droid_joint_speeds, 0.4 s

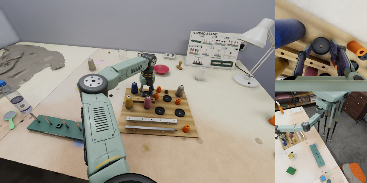R joints -20 96 99 71 82 83 -62, 832 -160 777, 0 0 -100, 21 -98 0, 56. Torso joints 611. Base. Camera 238 -12 1346, 73 -11 -67, -15 -99 0

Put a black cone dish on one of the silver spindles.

[-0.05, 0.15, -0.10, 0.02, -0.11, 0.14, 0.02, 0.61, 0.000, 0.000, 0.000, 0.000]
